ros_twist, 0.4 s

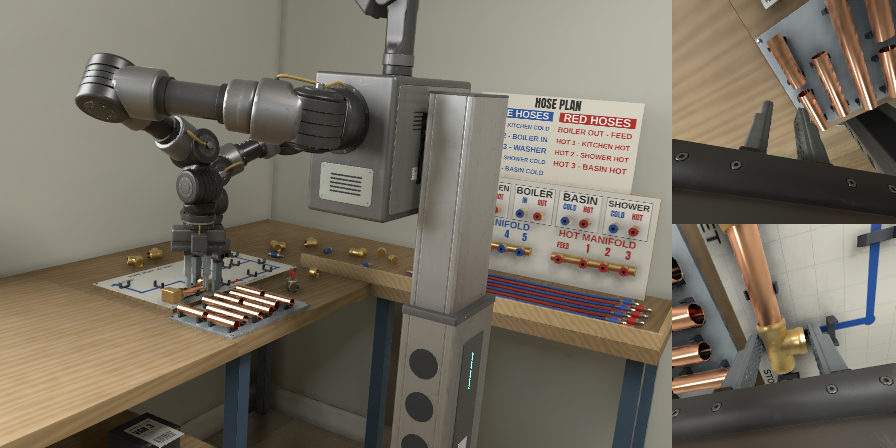R 515 38 16, 0 -1 -100, 100 2 0, 51. L 369 229 92, 0 0 -100, -67 -74 0, 25. Base. Camera -640 1303 542, 52 -83 -20, -84 -54 7

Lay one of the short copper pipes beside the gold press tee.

right_twist: {linear: {x: -0.009, y: -0.017, z: 0.088}, angular: {x: 0.00, y: 0.00, z: 0.06}}
right_gripper: {position: 0.042}
left_twist: {linear: {x: -0.013, y: -0.083, z: -0.019}, angular: {x: 0.00, y: 0.00, z: 0.49}}
left_gripper: {position: 0.025}
cmd_vel: {linear: {x: 0.000, y: 0.000}, angular: {z: 0.002}}
